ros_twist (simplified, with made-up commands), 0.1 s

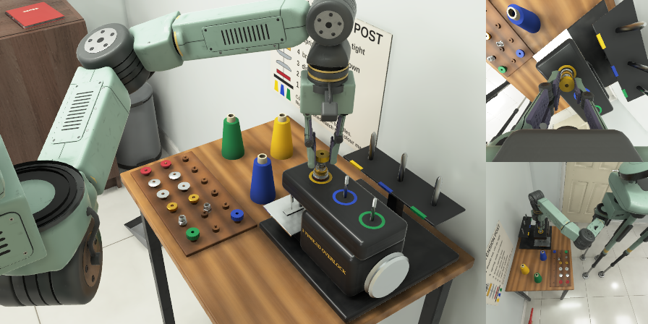R 700 48 196, 0 0 -100, 81 -59 0, 24. Base. Camera 220 -506 715, 40 70 -59, 85 -52 -3

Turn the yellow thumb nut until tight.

twist: {linear: {x: -0.006, y: 0.001, z: -0.001}, angular: {x: 0.00, y: 0.00, z: -2.09}}
gripper: {position: 0.018}
cmd_vel: {linear: {x: 0.000, y: 0.000}, angular: {z: 0.00}}
